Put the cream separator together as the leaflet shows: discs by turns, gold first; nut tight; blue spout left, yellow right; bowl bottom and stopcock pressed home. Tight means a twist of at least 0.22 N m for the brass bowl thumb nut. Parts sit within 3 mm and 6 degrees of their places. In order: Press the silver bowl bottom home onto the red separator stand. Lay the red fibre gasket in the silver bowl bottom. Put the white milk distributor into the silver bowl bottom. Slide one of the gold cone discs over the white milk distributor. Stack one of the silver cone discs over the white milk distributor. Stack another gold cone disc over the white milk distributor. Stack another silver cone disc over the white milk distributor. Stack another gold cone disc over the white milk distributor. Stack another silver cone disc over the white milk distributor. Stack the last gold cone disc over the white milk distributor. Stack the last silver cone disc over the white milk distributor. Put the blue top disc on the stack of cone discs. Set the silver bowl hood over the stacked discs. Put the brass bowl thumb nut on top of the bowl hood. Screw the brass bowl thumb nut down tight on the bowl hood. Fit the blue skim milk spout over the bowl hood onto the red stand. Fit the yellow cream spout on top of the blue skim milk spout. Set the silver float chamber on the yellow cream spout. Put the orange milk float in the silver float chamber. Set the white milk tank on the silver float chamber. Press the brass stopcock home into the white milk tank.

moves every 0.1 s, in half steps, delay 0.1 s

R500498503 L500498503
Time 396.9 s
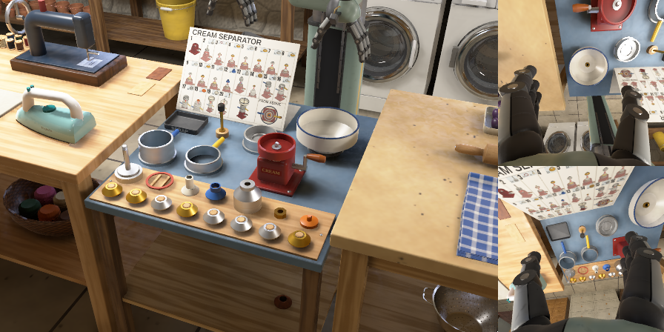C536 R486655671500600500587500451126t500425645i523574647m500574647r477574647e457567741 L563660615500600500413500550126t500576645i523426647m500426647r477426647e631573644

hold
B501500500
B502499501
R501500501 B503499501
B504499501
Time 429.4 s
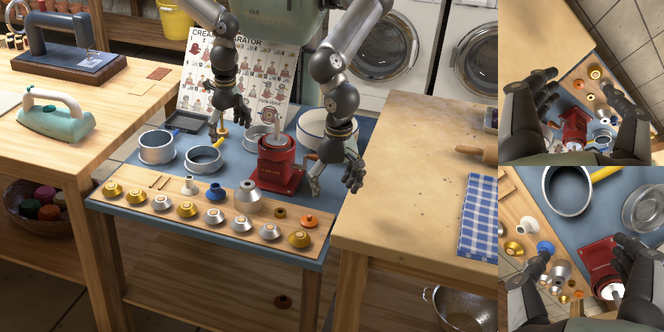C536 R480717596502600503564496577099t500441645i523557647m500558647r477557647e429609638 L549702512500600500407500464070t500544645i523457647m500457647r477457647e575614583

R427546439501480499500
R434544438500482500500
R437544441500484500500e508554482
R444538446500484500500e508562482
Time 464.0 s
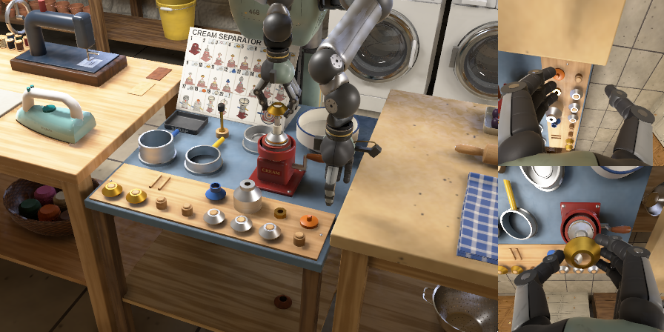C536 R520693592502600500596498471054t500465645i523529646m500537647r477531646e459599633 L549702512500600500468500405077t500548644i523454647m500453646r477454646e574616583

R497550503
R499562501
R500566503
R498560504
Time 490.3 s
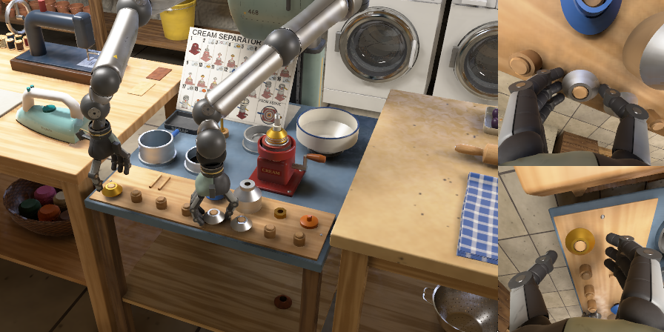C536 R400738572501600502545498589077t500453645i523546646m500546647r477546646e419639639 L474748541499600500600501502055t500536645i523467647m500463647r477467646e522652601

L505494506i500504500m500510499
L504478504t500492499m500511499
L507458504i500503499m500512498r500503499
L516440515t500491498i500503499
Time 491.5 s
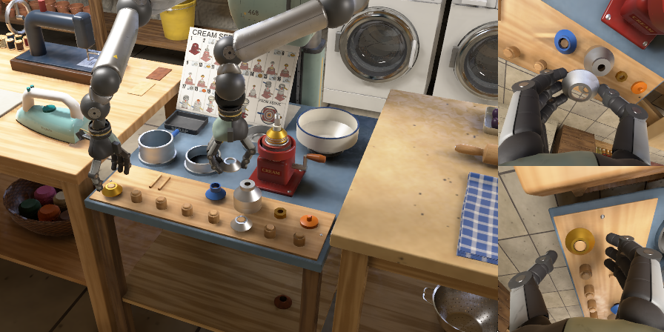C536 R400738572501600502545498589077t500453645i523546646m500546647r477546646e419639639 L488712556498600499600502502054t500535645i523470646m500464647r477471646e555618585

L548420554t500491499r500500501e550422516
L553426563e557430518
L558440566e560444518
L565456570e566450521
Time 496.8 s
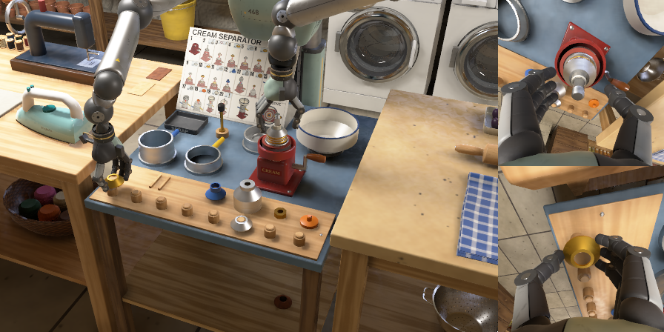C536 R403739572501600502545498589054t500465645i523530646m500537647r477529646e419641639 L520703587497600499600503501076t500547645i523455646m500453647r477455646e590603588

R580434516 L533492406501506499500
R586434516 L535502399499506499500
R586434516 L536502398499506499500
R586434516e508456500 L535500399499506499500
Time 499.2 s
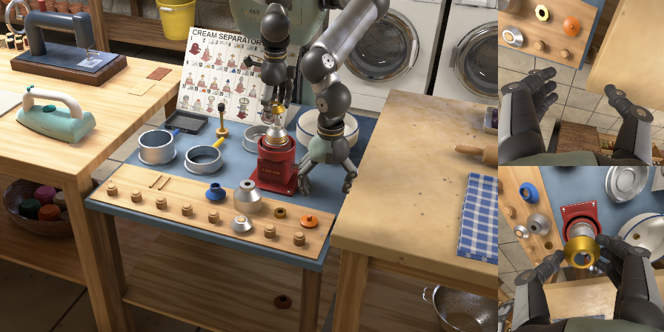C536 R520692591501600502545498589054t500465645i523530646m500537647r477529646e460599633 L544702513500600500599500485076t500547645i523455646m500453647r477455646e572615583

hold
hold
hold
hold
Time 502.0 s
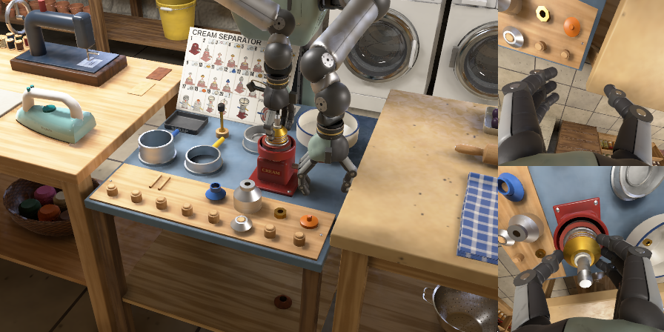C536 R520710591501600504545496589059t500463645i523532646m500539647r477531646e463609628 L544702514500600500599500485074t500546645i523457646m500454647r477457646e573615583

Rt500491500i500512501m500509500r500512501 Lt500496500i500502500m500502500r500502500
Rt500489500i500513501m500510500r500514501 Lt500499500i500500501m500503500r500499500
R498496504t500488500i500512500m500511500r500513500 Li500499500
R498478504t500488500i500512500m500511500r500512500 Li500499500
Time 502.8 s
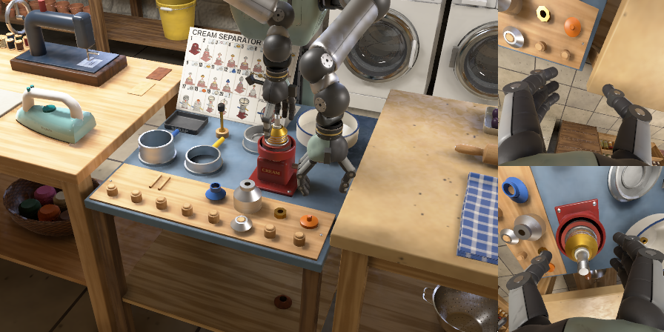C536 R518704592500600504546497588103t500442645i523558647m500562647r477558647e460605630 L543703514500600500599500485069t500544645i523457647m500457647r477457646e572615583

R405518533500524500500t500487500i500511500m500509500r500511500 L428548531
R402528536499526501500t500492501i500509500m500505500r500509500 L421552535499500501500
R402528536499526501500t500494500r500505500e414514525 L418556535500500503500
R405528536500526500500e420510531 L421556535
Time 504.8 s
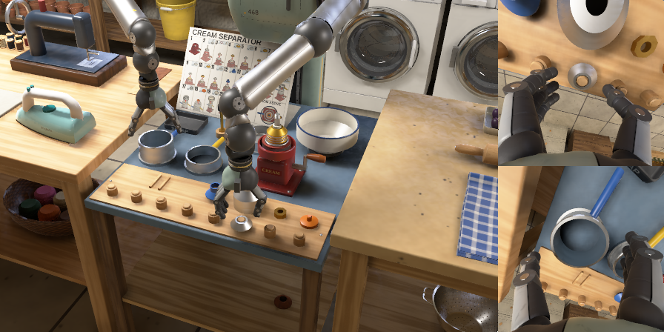C536 R425729624501600500597499523126t500424645i523574646m500574647r477574646e388623678 L492738534498600500599502485069t500544645i523457647m500457647r477457646e541640588

R503498500
hold
hold
L506498503
R506496500 L507498502
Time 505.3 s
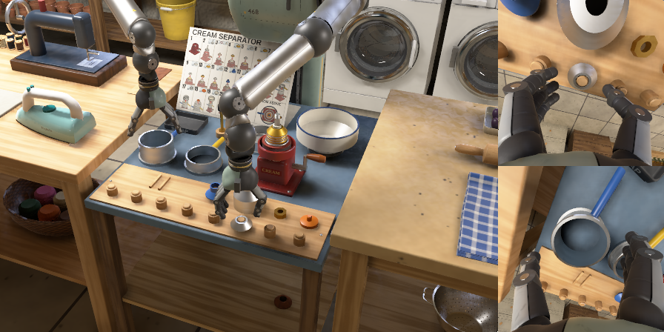C536 R425729624501600500597499523126t500424645i523574646m500574647r477574646e388623678 L493738534498600500599502485069t500544645i523457647m500457647r477457646e541640588

hold
hold
hold
L503522503
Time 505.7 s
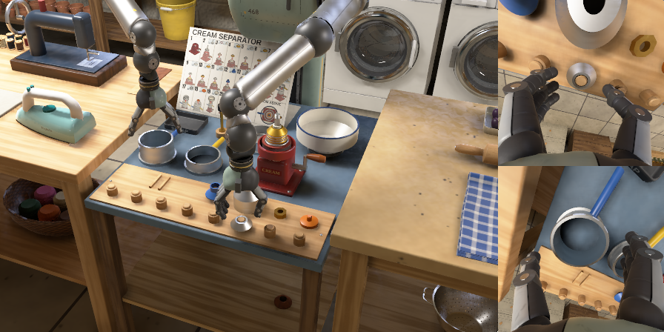C536 R426729623501600500597499523126t500424645i523574646m500574647r477574646e388623677 L493738534498600500599502485069t500544645i523457647m500457647r477457646e542640588

L503546503
L503548503
L504532502
L506516503
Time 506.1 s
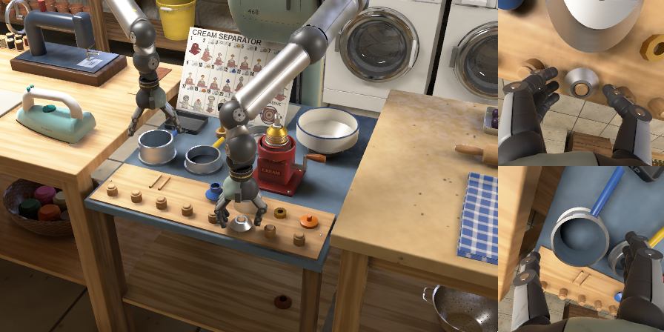C536 R426729623501600500597499523126t500424645i523574646m500574647r477574646e388623677 L493747534498600501599502485069t500544645i523457647m500457647r477457646e538647590

hold
hold
hold
Lt500497500i500503500m500503500r500504501
L504498504500498500500t500493500i500507500m500507500r500507501
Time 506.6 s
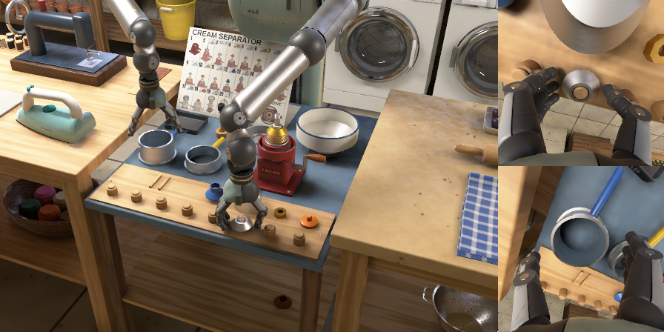C536 R426729623501600500597499523126t500424645i523574646m500574647r477574646e388623677 L493748534498600501599502485068t500544645i523457647m500458647r477458646e538648590

Lt500490500i500510500m500510500r500510500
L503498506500502500500t500493500i500506500m500506500r500506500
Li500502500m500502500r500502500
Lt500494498i500502499m500503499r500502499
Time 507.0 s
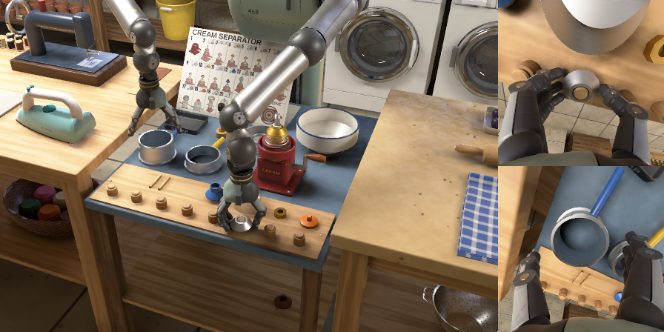C536 R426729623501600500597499523126t500424645i523574646m500574647r477574646e388623677 L493748534498600501599502485056t500537645i523465647m500464647r477466647e538648590

Lt500492498i500503499m500505499r500503499
hold
Lt500492499i500504500m500508499r500504500
L503494503
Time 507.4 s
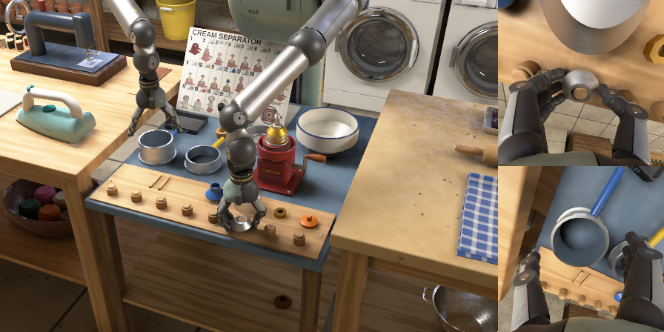C536 R426729623501600500597499523126t500424645i523574646m500574647r477574646e388623677 L493748534498600501599502485054t500535644i523468646m500463647r477469646e538648590

L503478503t500492499m500509499
L504458504i500502500r500502500
L505434506t500491499m500510499
L508416509r500502500
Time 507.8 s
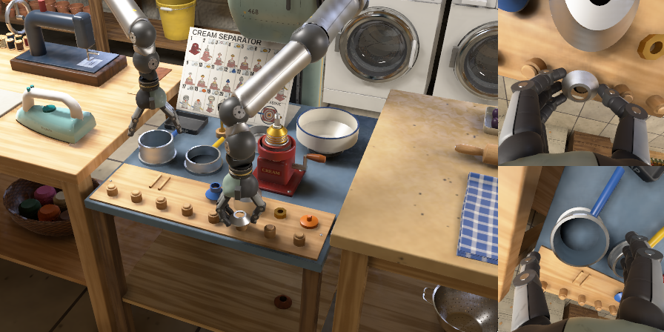C536 R426729623501600500597499523126t500424645i523574646m500574647r477574646e388623678 L493740534498600500599502485053t500535645i523470646m500463647r477470646e541641588

L511404515e533428483
L515396525e543420487
L520400536e551424491
L522406545
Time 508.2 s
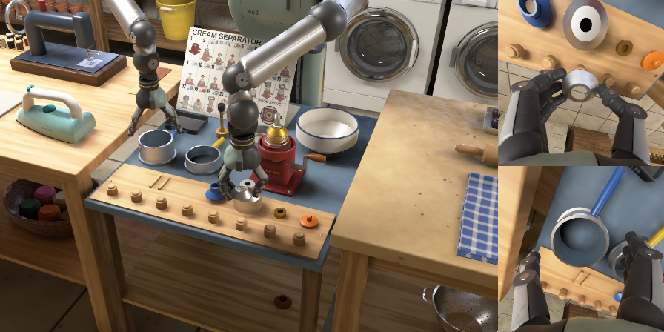C536 R426729623501600500597499523126t500424645i523574646m500574647r477574646e388623678 L495718539498600500599502485053t500534645i523470646m500463647r477470646e553624585

L526414555
L530420565e562438502
L534428575e563434509
L537438581e557436515
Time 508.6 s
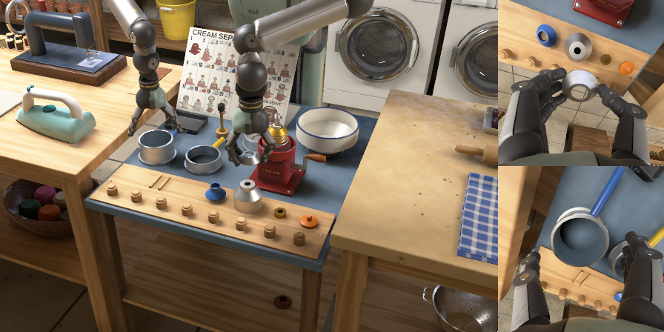C536 R426729623501600500597499523126t500424645i523574646m500574647r477574646e388623677 L501701552498600500599502485053t500534645i523470646m500463647r477470646e567609585

L539448586e557444518
L541456591e559458516
L543470594e559478511
L545480595e552474515
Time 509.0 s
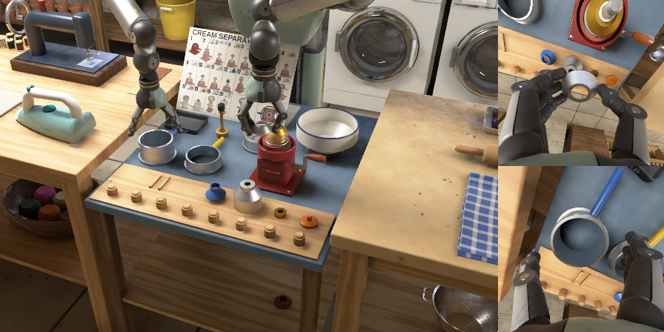C536 R426729623501600500597499523126t500424645i523574646m500574647r477574646e388623678 L510692572498600500599502485053t500534645i523470646m500463647r477470646e582600588

L541494591e540472517
R501500501 L538504585e535486511
L527508565e525500504
L520508542e514504501
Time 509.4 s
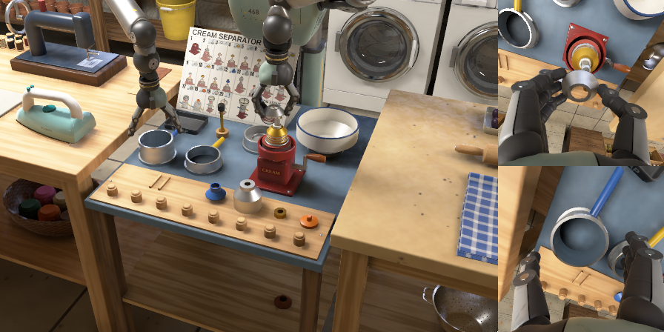C536 R426729623501600500597499523126t500424645i523574646m500574647r477574646e388624677 L518692589498600500599502485053t500534645i523470646m500463647r477470646e590596591

L511504520
hold
hold
hold
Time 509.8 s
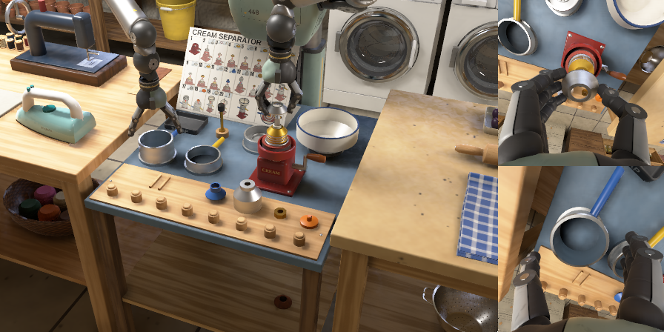C536 R426729623501600500597499523126t500424645i523574646m500574647r477574646e389624677 L519693591498600501599502485053t500534645i523470646m500463647r477470646e591596591

hold
hold
L501500501
L500500500
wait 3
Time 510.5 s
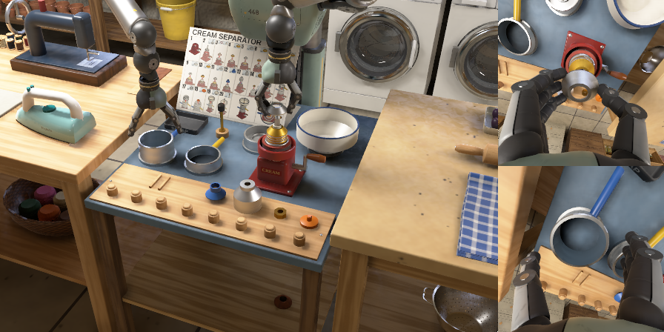C536 R426729623501600500597499523126t500424645i523574646m500574647r477574646e388624677 L519693591498600501599502485053t500534645i523470646m500463647r477470646e590596591

L504518502499500501500
L507540502497500503500
L506556503
L501562501
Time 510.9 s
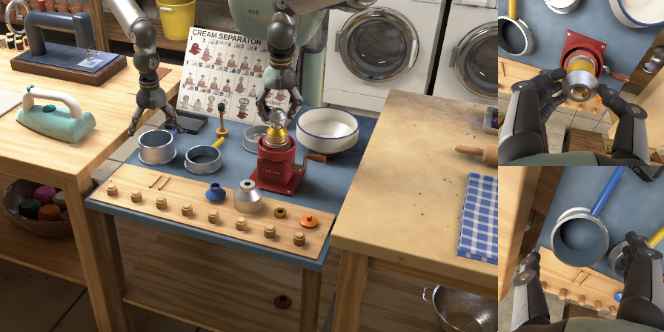C536 R426729623501600500597499523126t500424645i523574646m500574647r477574646e388624677 L519700591497600500599503485053t500534645i523470646m500463647r477470646e590601589

L501554501
L501534501e489516491
L503516503
hold
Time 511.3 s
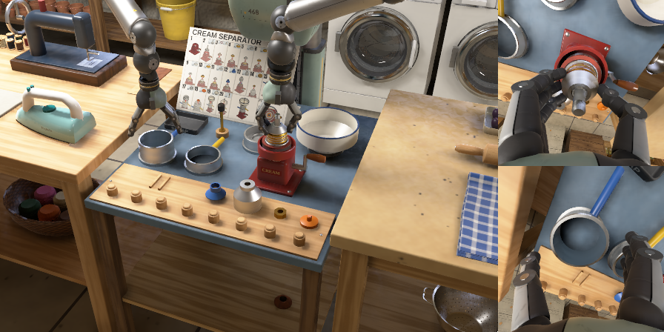C536 R426729623501600500597499523126t500424645i523574646m500574647r477574646e388623677 L519709591497600500599503485053t500534645i523470646m500463647r477470646e588605587

R501498501
hold
Lt500494499m500508499r500502499
L501500501t500498500i500501500m500503500r500501500
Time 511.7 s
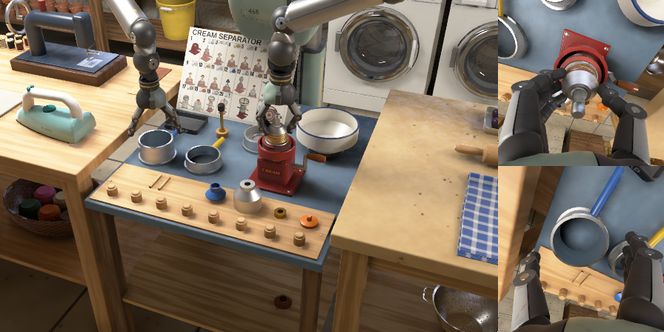C536 R426729623501600500597499523126t500424645i523574646m500574647r477574646e388623677 L520709591497600500599503485053t500534645i523470646m500463647r477470646e588605587

Lt500501500i500499500m500499500r500499500
L501500501
Lt500501500i500498500m500499500r500499500
Lt500501500m500499500r500498500
Lt500503500i500497500m500497500r500496500
Lt500507500i500492500m500494500r500491500
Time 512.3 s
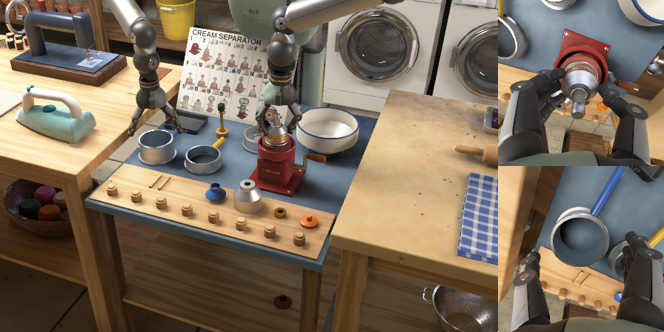C536 R426729623501600500597499523126t500424645i523574646m500574647r477574646e389623677 L519709591497600500599503485058t500536645i523468646m500461647r477468646e588605586

Lt500509500i500489500m500491500r500488500
Lt500509500i500489500m500491500r500489500
L501496501m500495500
L501480501m500499500
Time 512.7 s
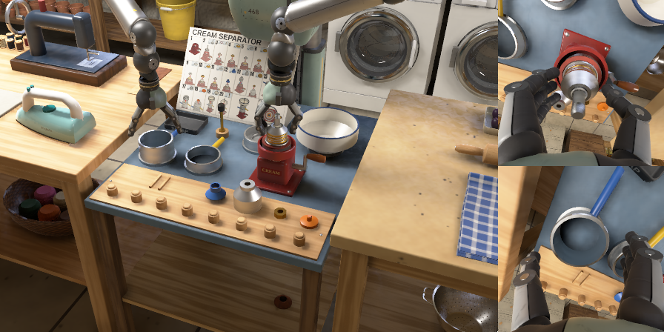C536 R426729623501600500597499523126t500424645i523574646m500574647r477574646e389623677 L519709591497600500599503485075t500545645i523457646m500452647r477456646e588605587

L500460500m500502500
L487446495500506500500
L471446486500514500500t500501500
L447480473500524500500
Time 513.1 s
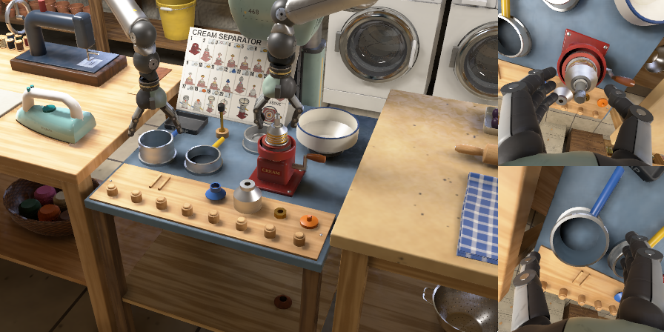C536 R426729623501600500597499523126t500424645i523574646m500574647r477574646e388623677 L517700590497600500598503481076t500547645i523455646m500453647r477455646e587600589

L431522463501530499500e421508491
L422548458501534499500e410522488
L425556460501534501500e414532490
L429560462500534503500e415536494
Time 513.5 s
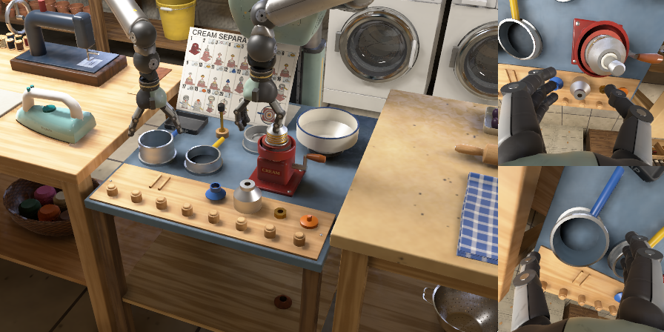C536 R426729623501600500597499523126t500424645i523574646m500574647r477574646e388623677 L502706582498600502591503460077t500547645i523455646m500453647r477455646e570604587

L431564463499532501500
L435564465499530501500
L435566465500530503500
L438566465500530503500
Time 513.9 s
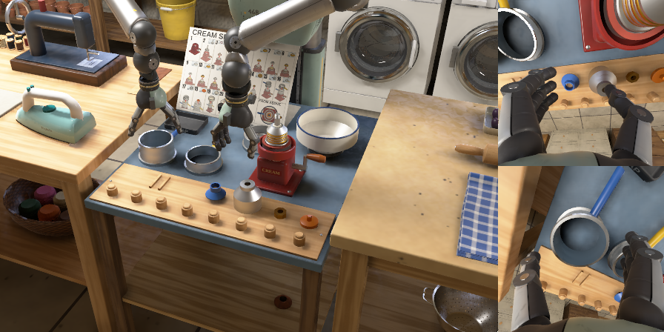C536 R426729623501600500597499523126t500424645i523574646m500574647r477574646e388623677 L486720574498600503579503439077t500547645i523455646m500453647r477455646e551614587

L446558471500526503500
L460542477499520501500
L474526486499512501500e469540507
L489512494
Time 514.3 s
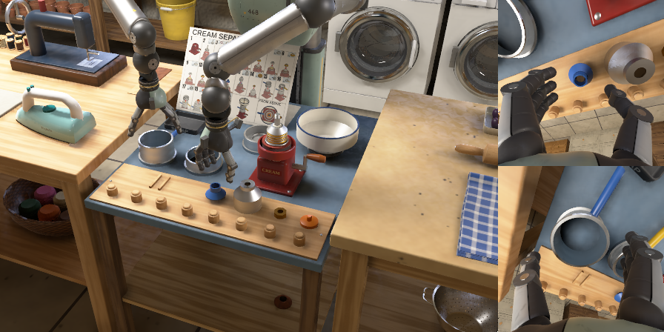C536 R426729623501600500597499523126t500424645i523574646m500574647r477574646e388623677 L475731567498600503567504426077t500547645i523455646m500453647r477455646e539624590

L500504500
hold
hold
L503512500t500499500i500502500m500501500r500502500
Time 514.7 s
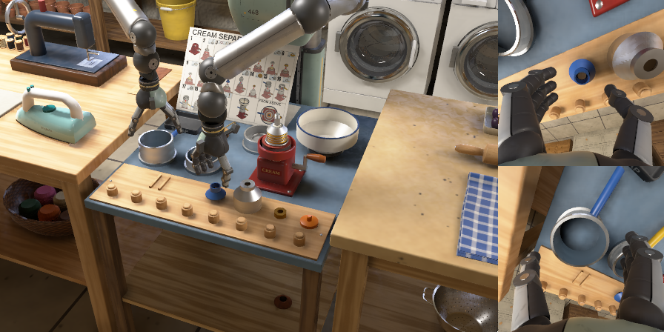C536 R426729623501600500597499523126t500424645i523574646m500574647r477574646e388623677 L474732567498600503566504425077t500547645i523455646m500453647r477455646e539625590

L504524502t500495500i500506500m500505500r500506500
L503528503t500492500i500509500m500508500r500509500
L501526501t500489500i500511500m500510500r500511500
L503524503t500489500i500505500m500511500r500505500
